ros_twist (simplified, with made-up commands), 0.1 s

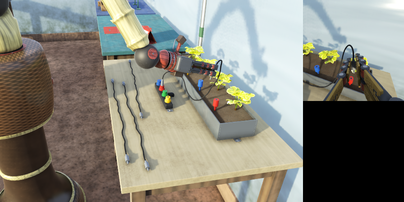R 671 -576 259, 94 -14 -32, -9 -98 18, 12. Base. Camera -36 -1260 670, 47 73 -50, 84 -54 2

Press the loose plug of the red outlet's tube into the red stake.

twist: {linear: {x: 0.051, y: -0.010, z: -0.140}, angular: {x: 0.34, y: -0.64, z: -0.55}}
gripper: {position: 0.000}
cmd_vel: {linear: {x: 0.000, y: 0.000}, angular: {z: 0.00}}
